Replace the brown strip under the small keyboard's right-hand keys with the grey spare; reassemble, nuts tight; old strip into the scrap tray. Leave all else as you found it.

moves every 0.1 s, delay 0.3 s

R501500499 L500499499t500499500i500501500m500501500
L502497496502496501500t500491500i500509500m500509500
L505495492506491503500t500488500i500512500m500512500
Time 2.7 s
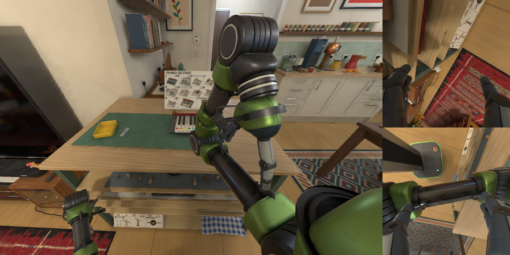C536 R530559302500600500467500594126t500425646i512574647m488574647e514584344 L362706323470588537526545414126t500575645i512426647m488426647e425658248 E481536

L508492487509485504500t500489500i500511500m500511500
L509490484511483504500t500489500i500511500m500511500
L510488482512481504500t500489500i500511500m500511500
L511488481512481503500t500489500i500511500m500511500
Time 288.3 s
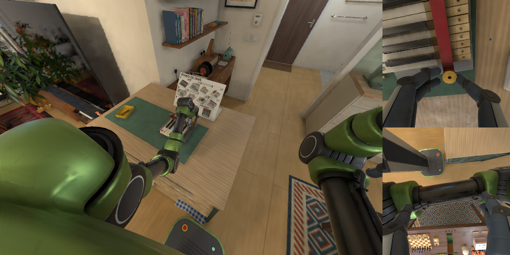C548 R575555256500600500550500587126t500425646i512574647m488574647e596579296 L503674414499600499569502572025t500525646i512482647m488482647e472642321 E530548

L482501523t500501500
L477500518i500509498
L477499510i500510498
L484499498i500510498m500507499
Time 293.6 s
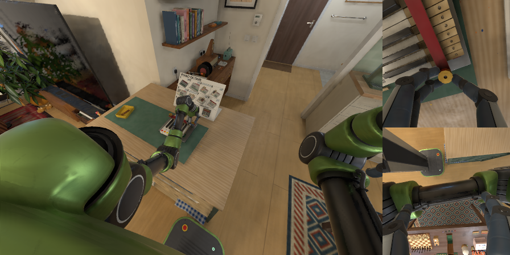C548 R575555256500600500550500587126t500425646i512574647m488574647e596579297 L504674418500600499585501553016t500517644i512479647m488490646e471639326 E530548

L498499504501503499500i500529487m500506497
Li500530486m500501500
Lt500480490i500524490m500507496
Lt500481491i500524491m500507497
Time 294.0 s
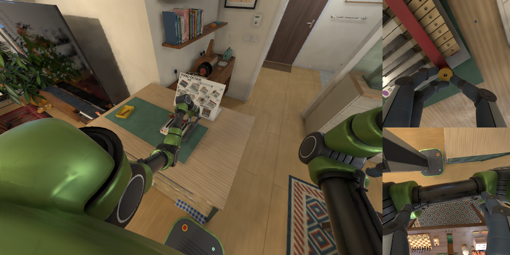C548 R575555256500600500550500587126t500425646i512574647m488574647e596580297 L504674418499600499592501539009t500515643i512478648m488500642e470638329 E530548

Lt500490495i500515494m500497500
Lt500510501i500499498m500476505
Lt500524503i500487499m500467506
Lt500527503i500485499m500466506
Lt500519501i500485499m500467501
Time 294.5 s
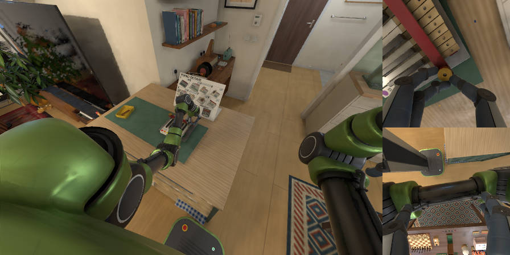C548 R575555256500600500550500587126t500425646i512574647m488574647e596580297 L504674418499600499592501539007t500514643i512477648m488502641e470637329 E530548

Lt500507500i500493500m500483500
Li500497500m500494500
hold
L500498498i500498501m500503500
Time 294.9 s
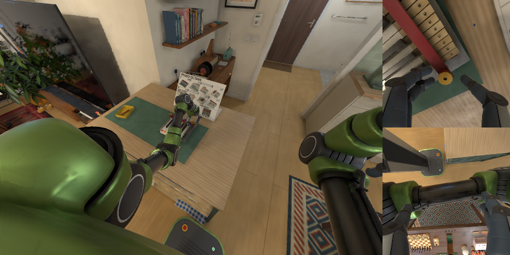C548 R575555256500600500550500587126t500425646i512574647m488574647e596579296 L503674418500600500593500538059t500539645i512463646m488463647e471637328 E530548

hold
L500496499
L500493499
L500486499
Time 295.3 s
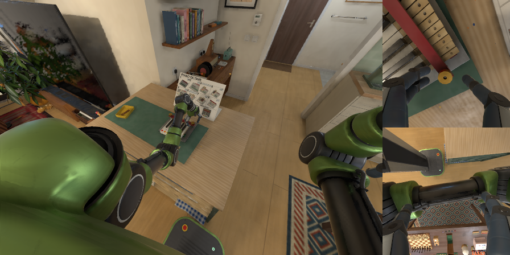C548 R575555256500600500550500587126t500425646i512574647m488574647e596579297 L503674418500600500593500538061t500539646i512462646m488461647e470637328 E530548

L500479498
L500470498i500501500
L499462496
L497454490
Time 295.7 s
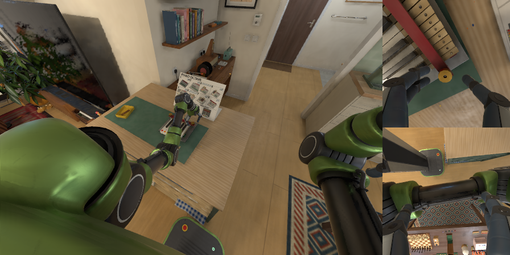C548 R575555256500600500550500587126t500425646i512574647m488574647e596579296 L503672418500600500593500538061t500539646i512461647m488462647e470637329 E530548

L495450482
L491455468
L487464456
L484479447
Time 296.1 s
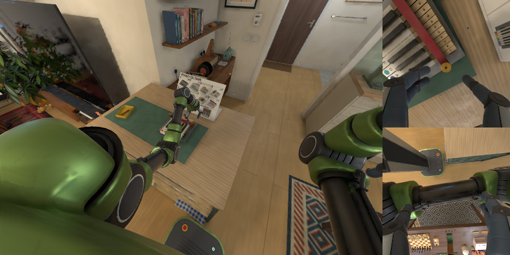C548 R575555256500600500550500587126t500425646i512574647m488574647e596579296 L503660417500600500593500538060t500539646i512462647m488462647e471635331 E530548

L483489445
L485497449
L487499456
L490500465
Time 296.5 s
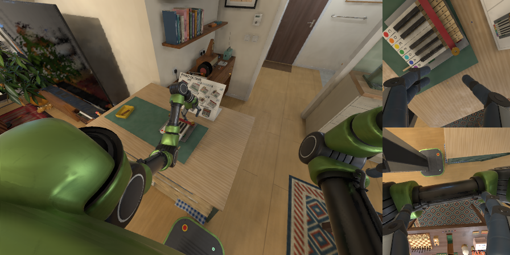C548 R575555256500600500550500587126t500425646i512574647m488574647e596579296 L499647402500600501593499538060t500539646i512462647m488462647e468641323 E530548

L492500473
L495500483
hold
hold
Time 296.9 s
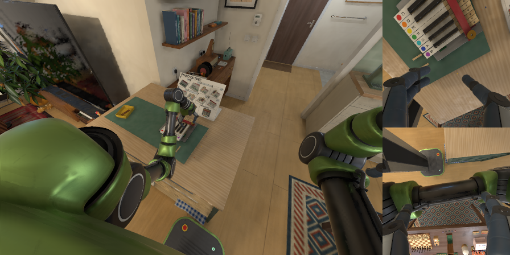C548 R575555256500600500550500587126t500425646i512574647m488574647e596579297 L495646389500600501593499538060t500539646i512462647m488462647e467646317 E530548

hold
hold
hold
hold
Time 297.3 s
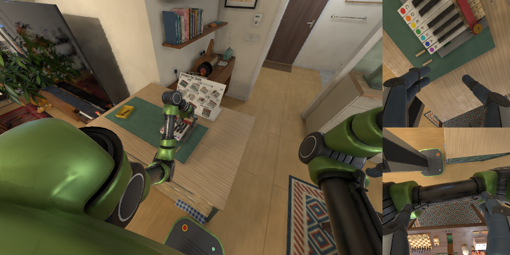C548 R575555256500600500550500587126t500425646i512574647m488574647e596580297 L493646385500600500593500538060t500539646i512462647m488462647e466648314 E530548

hold
hold
hold
hold
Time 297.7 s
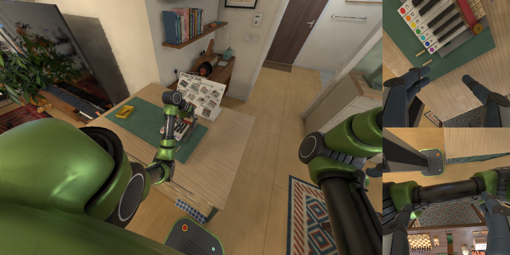C548 R575555256500600500550500587126t500425646i512574647m488574647e596579296 L493646385500600500593500538060t500539646i512462647m488462647e466648314 E530548

hold
hold
hold
hold
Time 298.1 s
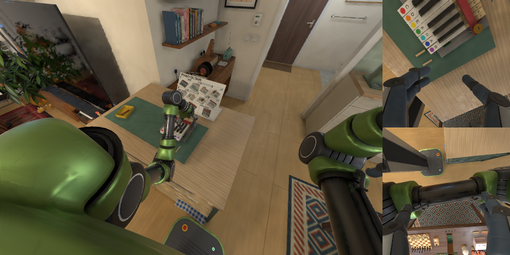C548 R575555256500600500550500587126t500425646i512574647m488574647e596579296 L493646385500600500593500538060t500539646i512462647m488462647e466648314 E530548

done
